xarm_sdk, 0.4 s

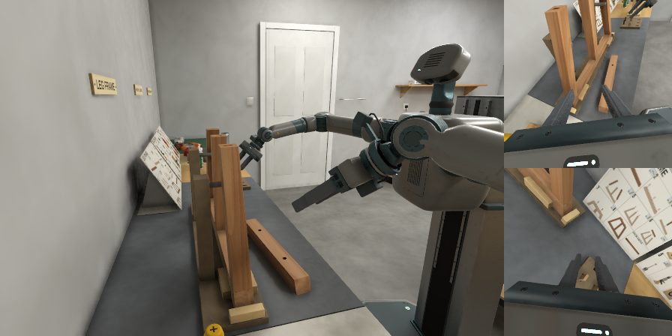R 766 -492 125, 67 20 -72, 64 -64 42, 34. L 537 324 280, 56 -52 -64, -71 -70 -6, 68. Base. Camera 664 898 514, 0 -97 -26, -100 0 -1
right.set_servo_cartesian([766.0, -492.3, 125.1, 149.8, -33.5, 62.9])
right.set_gripper_position(229)
left.set_servo_cartesian([537.2, 324.4, 280.1, -174.8, -50.0, -49.5])
left.set_gripper_position(454)
base.move(0.0, 0.0, 0.0)

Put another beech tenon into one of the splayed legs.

right.set_servo_cartesian([772.1, -532.5, 99.8, 171.0, -48.2, 27.3])
left.set_servo_cartesian([537.2, 324.4, 280.3, -174.8, -50.0, -49.5])
